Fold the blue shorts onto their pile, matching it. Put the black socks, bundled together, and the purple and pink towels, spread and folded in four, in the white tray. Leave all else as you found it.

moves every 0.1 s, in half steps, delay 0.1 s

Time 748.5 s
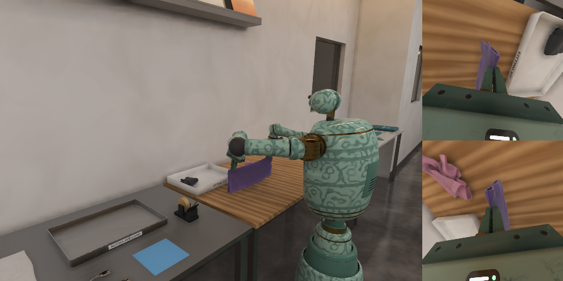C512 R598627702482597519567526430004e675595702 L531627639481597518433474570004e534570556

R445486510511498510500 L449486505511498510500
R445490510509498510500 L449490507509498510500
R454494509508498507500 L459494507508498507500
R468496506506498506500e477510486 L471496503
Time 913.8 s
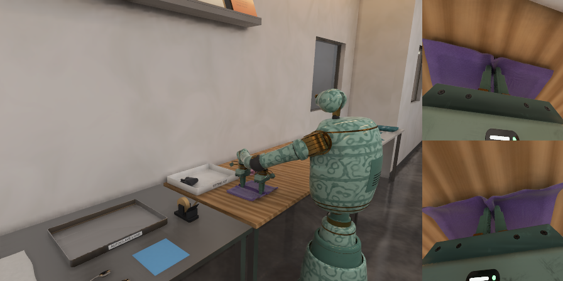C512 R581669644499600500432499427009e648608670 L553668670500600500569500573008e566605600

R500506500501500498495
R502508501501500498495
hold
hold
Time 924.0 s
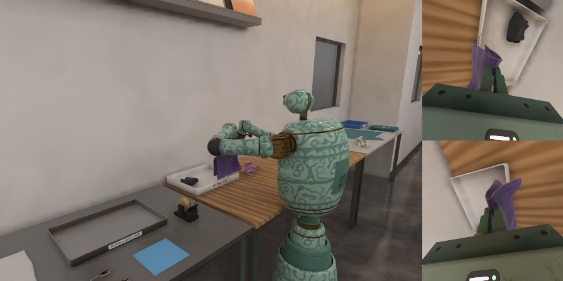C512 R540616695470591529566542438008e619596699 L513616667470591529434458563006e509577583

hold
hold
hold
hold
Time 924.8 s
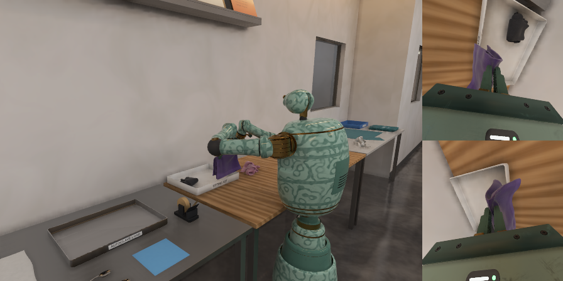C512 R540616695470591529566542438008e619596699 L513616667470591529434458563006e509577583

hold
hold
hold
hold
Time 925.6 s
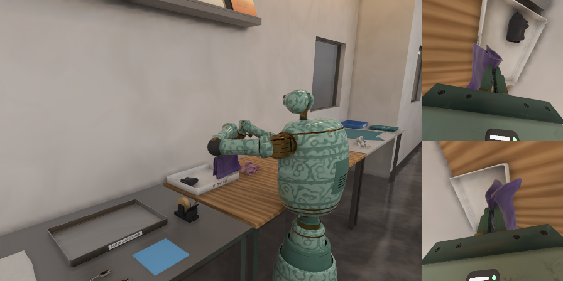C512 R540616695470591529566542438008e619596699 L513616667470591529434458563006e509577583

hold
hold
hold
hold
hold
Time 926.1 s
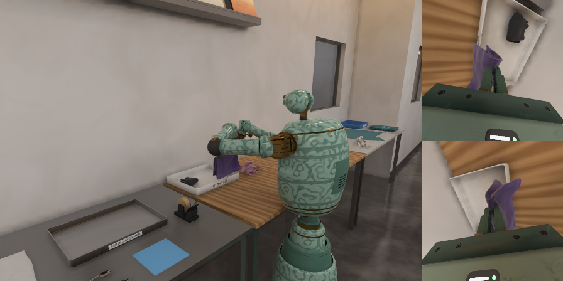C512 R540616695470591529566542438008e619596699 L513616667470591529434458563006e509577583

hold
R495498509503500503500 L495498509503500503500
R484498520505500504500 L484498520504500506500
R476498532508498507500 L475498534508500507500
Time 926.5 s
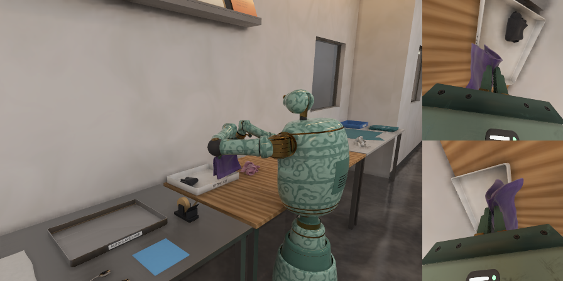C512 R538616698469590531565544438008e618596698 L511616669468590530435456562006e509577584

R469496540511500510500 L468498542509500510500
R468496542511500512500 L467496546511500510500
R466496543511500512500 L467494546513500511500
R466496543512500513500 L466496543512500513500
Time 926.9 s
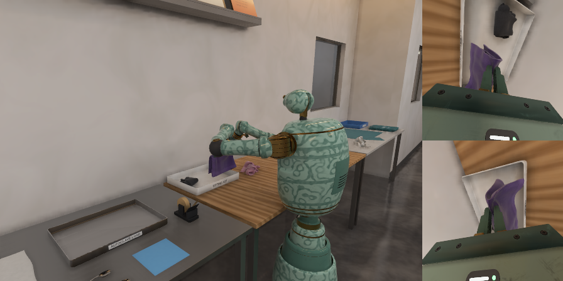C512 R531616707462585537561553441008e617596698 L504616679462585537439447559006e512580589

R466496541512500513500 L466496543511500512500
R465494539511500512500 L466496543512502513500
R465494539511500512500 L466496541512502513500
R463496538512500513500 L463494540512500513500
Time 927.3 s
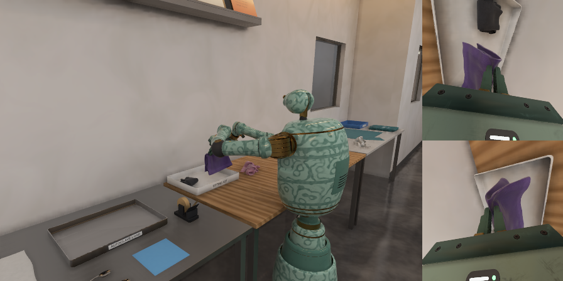C512 R523615716456578543556562446007e616594697 L496616689455578543444437555006e514582593

R463498538512500513500 L463496538513500511500
R464500536512500513500 L463500538512500513500
R462502535514500515500 L463502538514502514500
R462508535514500515500 L464506536514502514500
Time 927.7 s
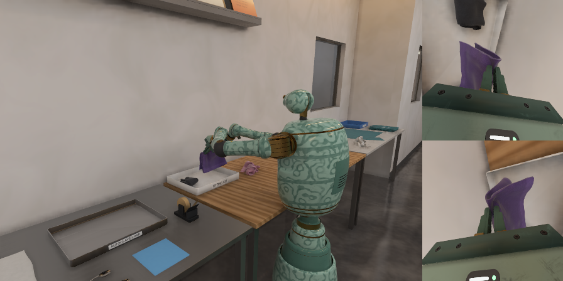C512 R514616725449570550550572452007e613593695 L487616697449570550450428549006e517583598

R462512535512500515500 L464512536514500514500
R463516534512500513500 L464516536514500514500
R465516534514500514500 L466518537512500513500
R463518534514500515500 L466520537512500513490
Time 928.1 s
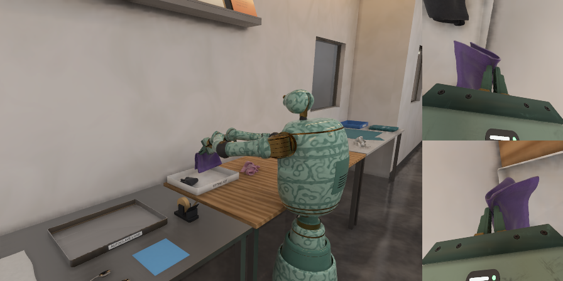C512 R506620733443560557543580459007e609591691 L479620705443560556457420542006e522586603

R465522534512500515500 L467520535514500514500
R472518526511498510500 L475516527511500510500
R481510517508498507500 L483510517507500509500
L493502508
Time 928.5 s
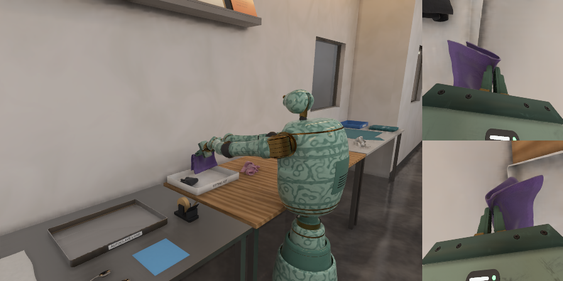C512 R500624739438551560537586465007e602589684 L473624711438551560463414536005e528587610

R499500502
R500498500501502503500
hold
hold
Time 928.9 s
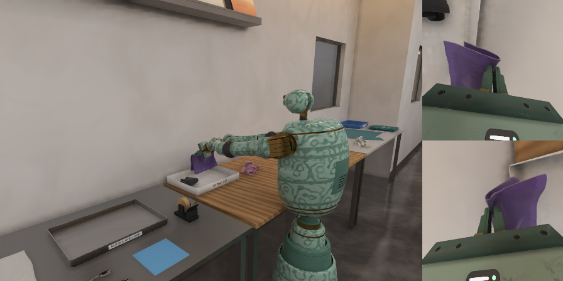C512 R499624739438550561536587465007e602588683 L473624712438550560464414535005e529587610

hold
hold
hold
hold
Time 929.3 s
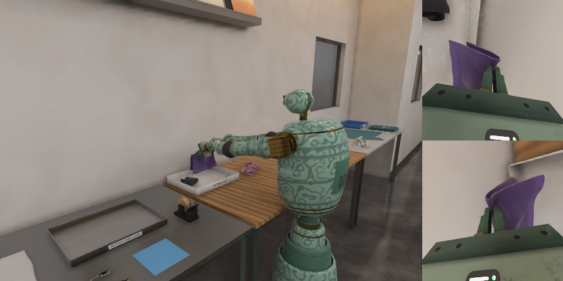C512 R499624739438550561536587465007e602588683 L473624712438550560464414535005e529587610

hold
hold
hold
hold
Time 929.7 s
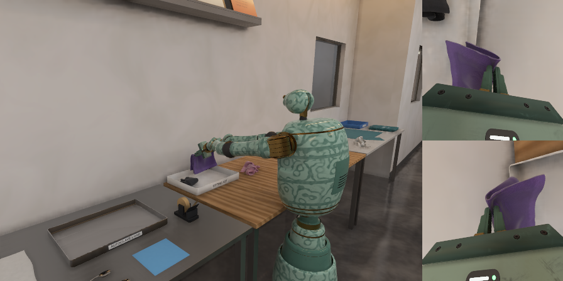C512 R500624739438550561536587465007e602588683 L473624712438550560464414535005e529587610

hold
hold
hold
hold
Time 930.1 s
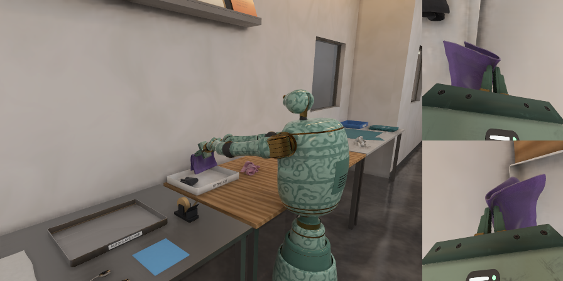C512 R500624739438550561536587465007e602588683 L473624712438550560464414535005e529587610

hold
hold
hold
hold
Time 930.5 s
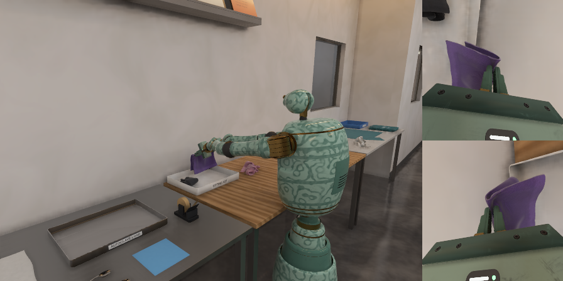C512 R500624739438550561536587465007e602588683 L473624712438550560464414535005e529587610

hold
hold
hold
hold
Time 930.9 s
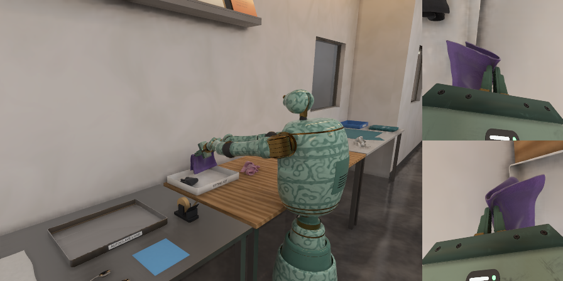C512 R500624739438550561536587465007e602588683 L473624712438550560464414535005e529587610

hold
hold
hold
hold
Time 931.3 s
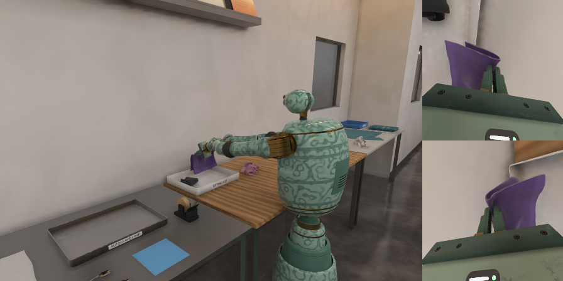C512 R500624739438550561536587465007e602588683 L473624712438550560464414535005e529587610

hold
hold
hold
hold
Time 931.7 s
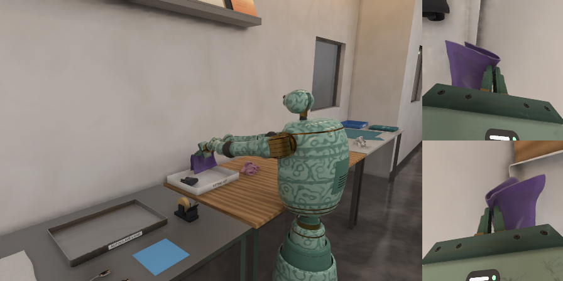C512 R500624739438550561536587465007e602588683 L473624712438550560464414535005e529587610

hold
hold
hold
hold
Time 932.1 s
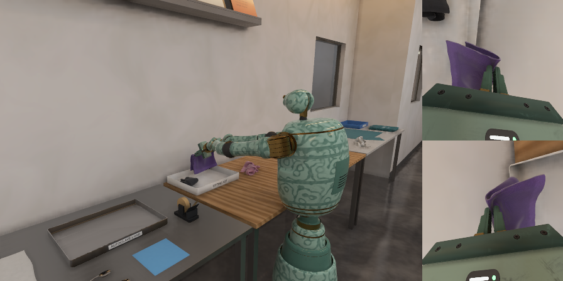C512 R500624739438550561536587465007e602588683 L473624712438550560464414535005e529587610

hold
R501516498 L500516500502502501500
R501534498 L500534500
R500542500 L501542498
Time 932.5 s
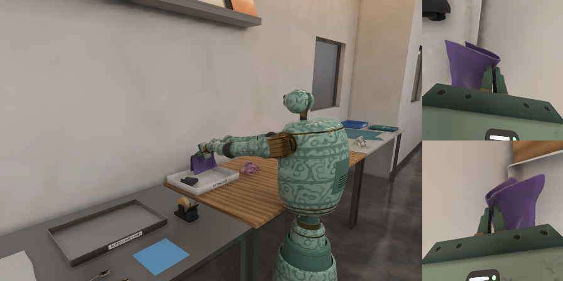C512 R500628739438550561536587465007e601589681 L473628712439550561464413535005e530589611

R503542499e474496453 L503542499
R506536494e489506477 L505538498
R509526493498500499500e505514504 L506526494498500499500
R510520489495500496500e523520531 L514514490497500497500
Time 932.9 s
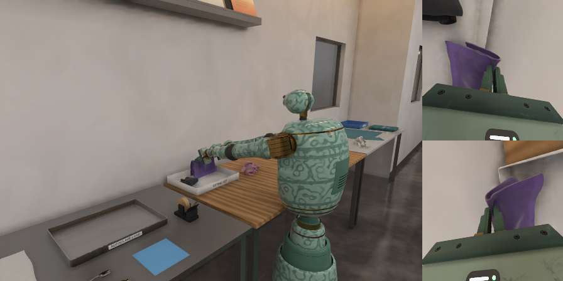C512 R500636738438551561536586465007e598590676 L473636711439551561464414535005e533592612

R517508481495500496500e546530561 L520508479495500496500
R526502475496500494500e554532564 L525504473495500496500
R530498475495500496500 L527502471496500494500
R534504470492500493500 L532506469493500491500e470502464
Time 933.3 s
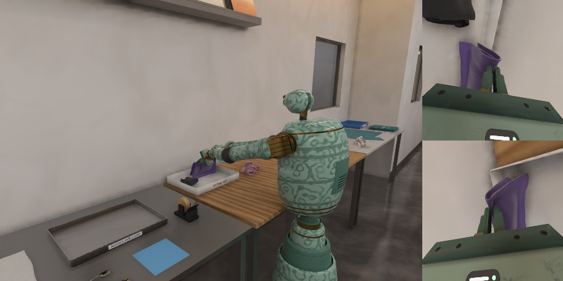C512 R505638733441555559539583461007e608597688 L478638706441555559461416538005e526595604

R538510465491500490500 L538510465491500490500
R541516461489500488500 L539516461487500489500
R539518463488500487500 L539520461488500487500
R536524464486500486500 L539526463486500486500
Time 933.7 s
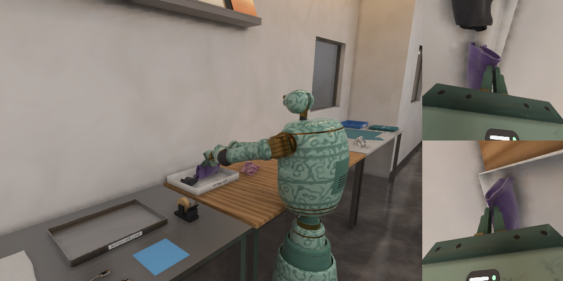C512 R514641725445564554546577455007e616602693 L487641698446564554454423545005e521596597

R535532466486500485500 L534530463486500486500
R535534466486500485500 L535534466486500485500
R535536466484500486500 L533536467486500485500
R532536469484500484500 L532538469484500484500
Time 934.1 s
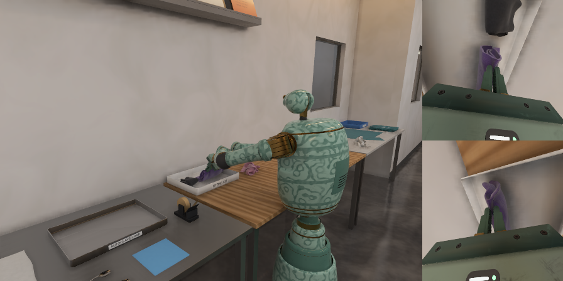C512 R521649718453575546553566447007e620606694 L494649691453575547447433552004e520599593

R532540469484500484500 L533540467484500484500
R530540468484500484500 L533540467484500484500
R532540469484500484500 L530538470484500484500
R526532475488500487500 L525532477486500486500
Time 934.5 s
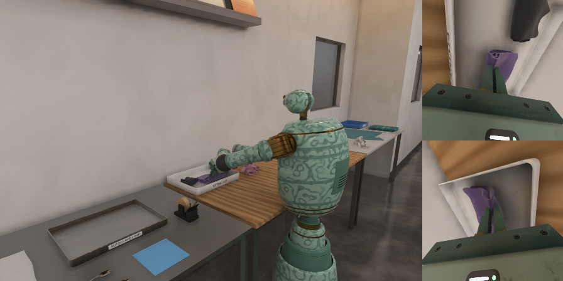C512 R528658711462585537561553441007e621609693 L501658684463585538439447559004e520602591

R519524483491500490500 L519524483490500492500
R510514491494500494500 L510512489495500496500
L504504495497500497500
R501498498
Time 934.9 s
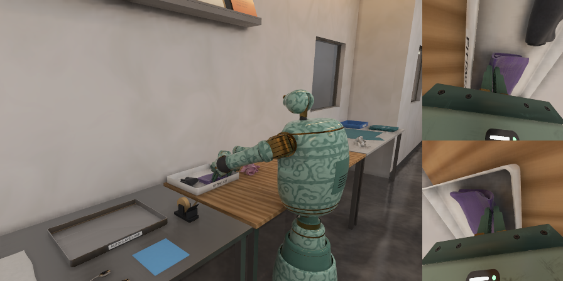C512 R531661709466588533563547438007e621610692 L504661681466588534437452562004e521603591

hold
hold
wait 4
R503502497497500497500 L503502497497500497500
R504504495494500494500 L504504495495500496500
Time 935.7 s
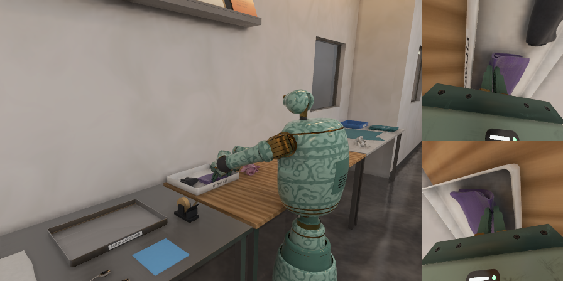C512 R531661709466588533563547438007e621610692 L504661681467588533437453562004e521603592

R504506495494500494500 L506506496495500496500
R503506497496500494500 L506506496496500494500
R503504497
L501500498498500499500
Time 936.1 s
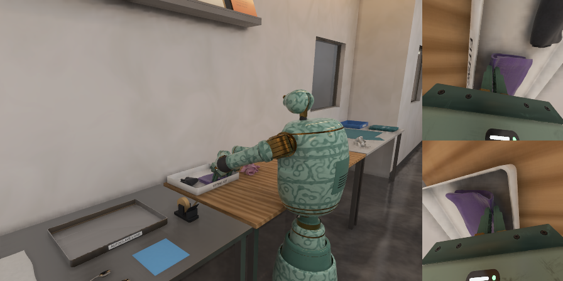C512 R531663708470591530565542437007e620610691 L505663680470590530435457563004e521603592

R503500499 L500498500498500499500
hold
hold
L503500499500500500510
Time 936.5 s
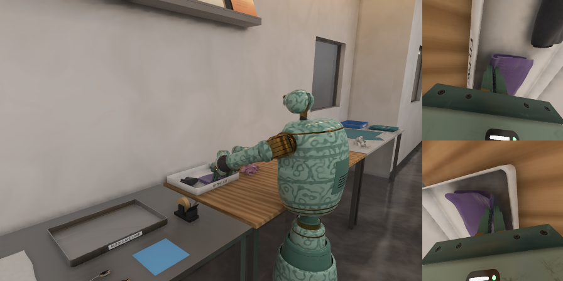C512 R531663708470591530565542437007e620610691 L504663681470591530435458564004e521602593

L503498499500500500504
R503498499500500500512 L501498498500500500512
L501498498e496492499
R503498499500502500509 L503498499500500500510
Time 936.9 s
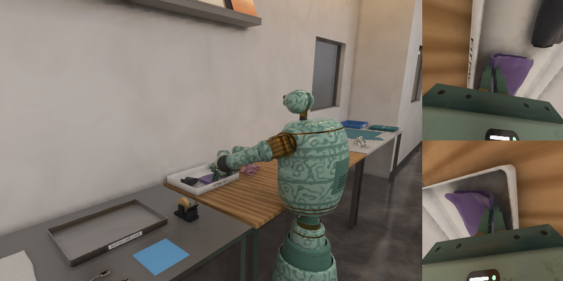C512 R532663708470591530565542437019e620610692 L505663680470591530435458564019e521602593

R500496500 L503498499
hold
L501498498
hold
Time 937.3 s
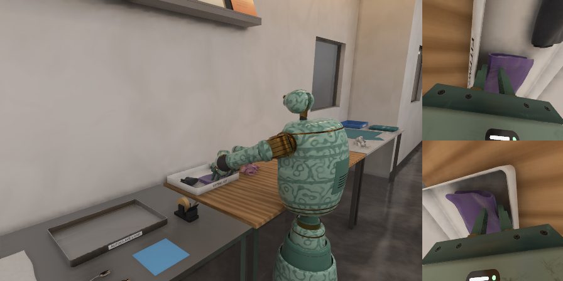C512 R532662708470591530564542436024e620610691 L505663680470591530435458564025e521602593

hold
hold
R506488496 L503488497
R510474491500498500504e510492514 L507476492500500500503
R512462489 L510462489
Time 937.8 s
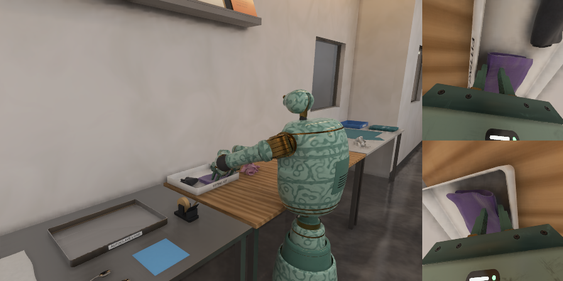C512 R532660707470591530565542437024e621609693 L506660680470591530435458564028e520601592

R513452488498500499507 L510450489498500499504
R513446488497500497500 L510446489497500497500
R512446489495500496504 L510448489495500496503
R510446491495500496500 L512446491495500496500
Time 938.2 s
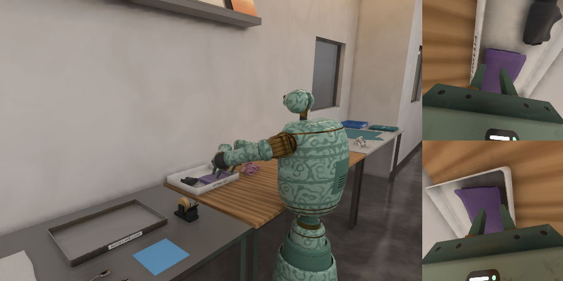C512 R535649704471592528565540436035e622606696 L508649677471592528435460564035e517596590

R510446491496500494503 L512444491496500494503
R509444493496500494500 L508444490495500496500
R507446492 L507446492495500496500
R506458494497500497500 L506458494
